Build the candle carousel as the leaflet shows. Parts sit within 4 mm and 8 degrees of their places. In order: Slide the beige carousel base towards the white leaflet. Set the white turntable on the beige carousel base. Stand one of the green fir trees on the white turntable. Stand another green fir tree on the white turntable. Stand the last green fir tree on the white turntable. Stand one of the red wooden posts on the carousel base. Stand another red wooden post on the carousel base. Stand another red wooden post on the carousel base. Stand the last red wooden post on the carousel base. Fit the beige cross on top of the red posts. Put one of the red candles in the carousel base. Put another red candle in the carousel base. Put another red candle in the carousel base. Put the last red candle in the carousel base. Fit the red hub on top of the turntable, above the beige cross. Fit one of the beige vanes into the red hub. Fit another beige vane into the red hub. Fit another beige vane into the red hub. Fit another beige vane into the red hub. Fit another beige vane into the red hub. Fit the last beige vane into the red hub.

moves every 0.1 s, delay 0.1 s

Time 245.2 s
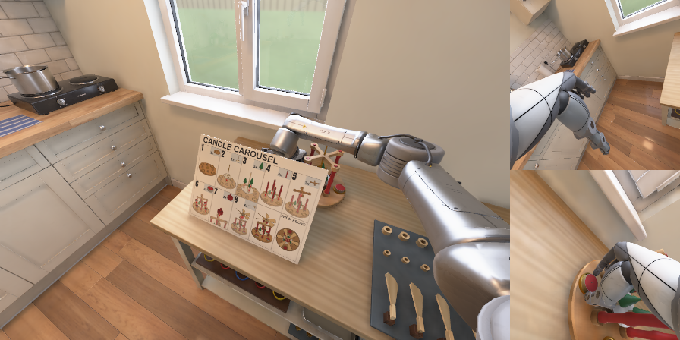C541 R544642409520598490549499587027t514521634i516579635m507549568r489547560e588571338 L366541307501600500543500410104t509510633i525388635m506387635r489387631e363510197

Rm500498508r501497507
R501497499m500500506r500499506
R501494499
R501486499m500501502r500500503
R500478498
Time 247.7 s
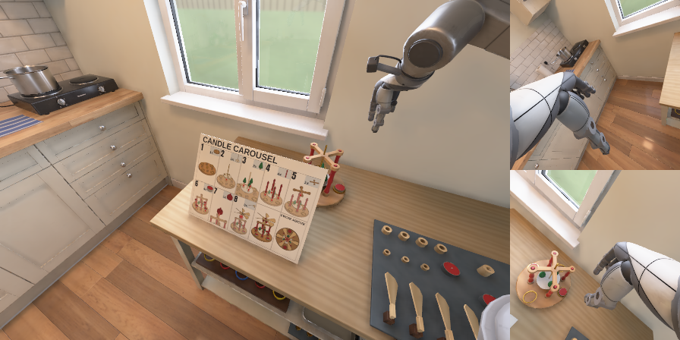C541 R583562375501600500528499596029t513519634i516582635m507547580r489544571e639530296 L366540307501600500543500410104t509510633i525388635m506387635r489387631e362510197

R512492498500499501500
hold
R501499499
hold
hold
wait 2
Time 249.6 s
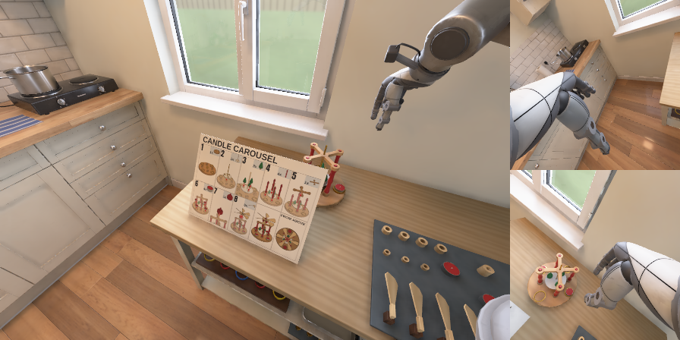C541 R581562374488599498525505597029t513519634i516582635m507547580r489544571e642529291 L366540307501600500543500410104t509510633i525388635m506387635r489387631e362510197

R459506491496504528500e502504498
R454503490493506533500e502506499
R453498490490509538500e502505498
R454491492487513542500e503506497
R459484496484517545500e503507497
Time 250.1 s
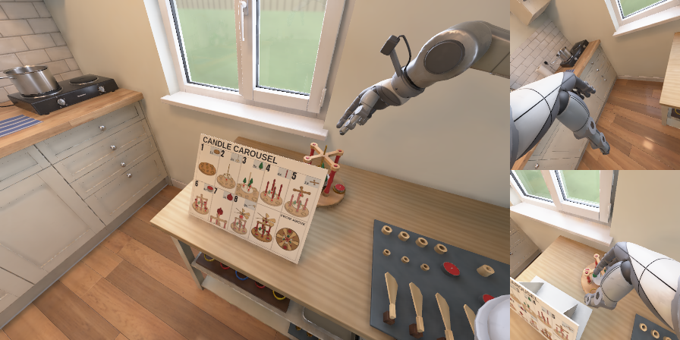C541 R556564369438578492525530592029t513519634i516582635m507547580r489544571e643531289 L366540307501600500543500410104t509510633i525388635m506387635r489387631e362510197

R467478502480522549500e504508495
R478475511475527552500e504506494
R493477520470532553500e504507494
R507483527465536554500e504507494
R517488533460538556500e503507497
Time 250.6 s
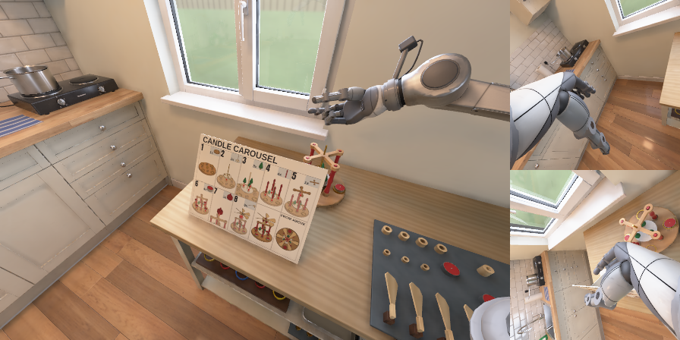C541 R539550374401499515508581557029t513519634i516582635m507547580r489544571e645534287 L366540307501600500543500410104t509510633i525388635m506387635r489387631e362510197

R520488537457538559500e498506505
R517486538456536560500e495506514
R512489536456534559500e491506522
R506496531457532559500e488504526
R503510523456531556500e486502527
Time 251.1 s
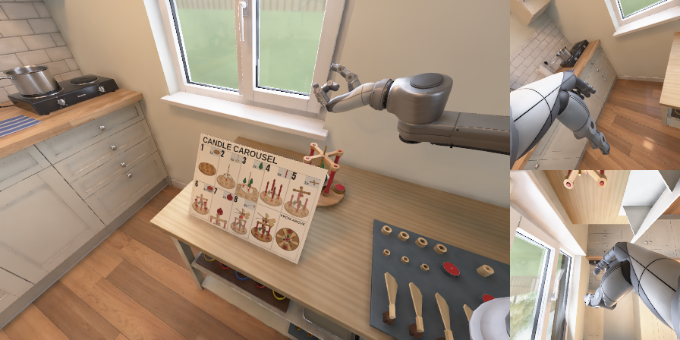C541 R550542397467466588432573503029t513519634i516582635m507547580r489544571e643537291 L366540307500600500543500410104t509510633i525388635m506387635r489387631e362510197

R503517514457531552500e487500524
R508522505459532549500e488498519
R517521497463535545500e492495511
R527515491467538542500e498496503
R536509485471539539500e502495495
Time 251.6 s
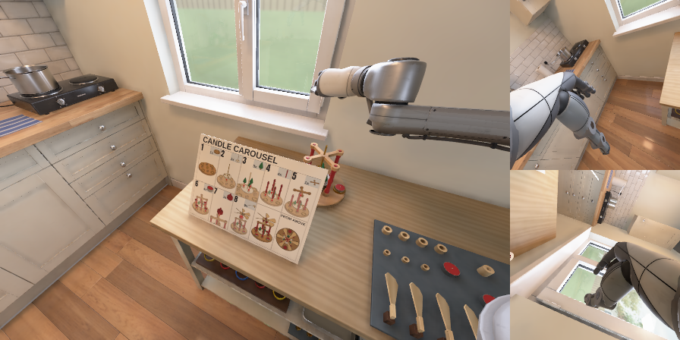C541 R555553405522535591403501524029t513519634i516582635m507547580r489544571e638536301 L366540307501600500543500410104t509510633i525388635m506387635r489387631e362510197

R540505480475540536500e506497490
R538502476479539532500e506497489
R534501474482537528500e506496488
R529500473484534524500e505496489
R524499473486531520500e504495490
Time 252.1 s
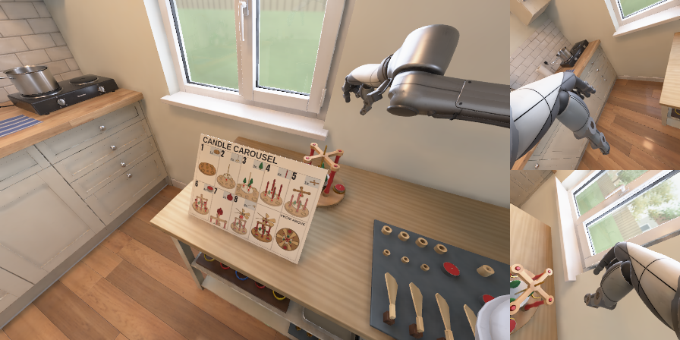C541 R576560392524591534462476590029t513519634i516582635m507547580r489544571e641533295 L366540307501600500543500410104t509510633i525388635m506387635r489387631e362510197

R520498475487528516500e503496493
R516498477489524513500e502497495
R513498479492520510500e501496495
R510498482493516507500e501498497
R507497487495511505500
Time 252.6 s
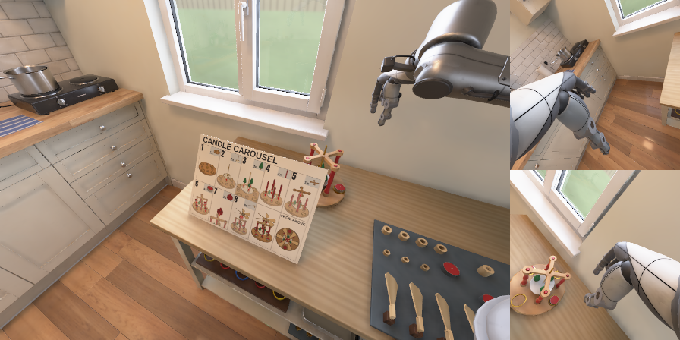C541 R586560379505600506514494599029t513519634i516582635m507547580r489544571e643531289 L366540307501600500543500410104t509510633i525388635m506387635r489387631e362510197

R504498492497507503500
R502499496
R501499498499501500500
hold
hold
